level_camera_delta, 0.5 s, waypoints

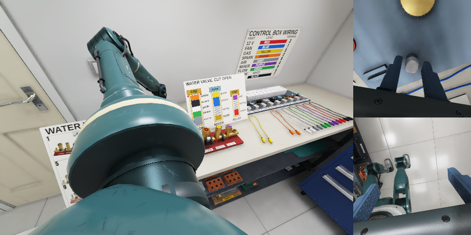R 355 165 -259, 0 100 0, 33 0 -95, 110. L -91 488 586, 1 100 -1, 36 0 93, 32. Base. Head 71 38. Camera 532, 0 62 79, 100 0 0

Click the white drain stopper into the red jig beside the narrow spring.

R500500500 L500500500500500500480 B500500500
